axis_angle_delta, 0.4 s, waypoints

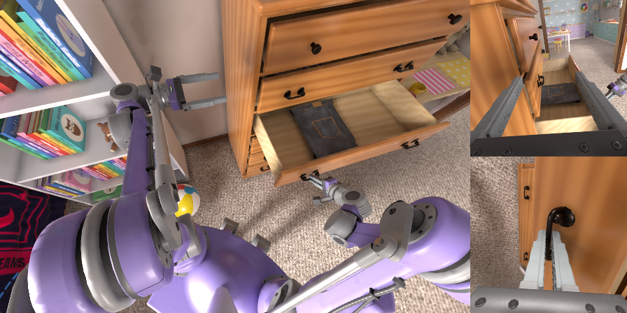R 404 -148 67, 46 45 -77, 54 55 64, 8. L 350 260 450, 70 -71 -7, -72 -70 -4, 80. Camera 14 29 832, 39 20 -90, 47 -89 0

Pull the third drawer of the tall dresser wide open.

right position: 0.0 0.0 0.1; rotation: 0.11 0.70 -0.71 0.6; gripper: 2.1
left position: 0.0 0.0 0.0
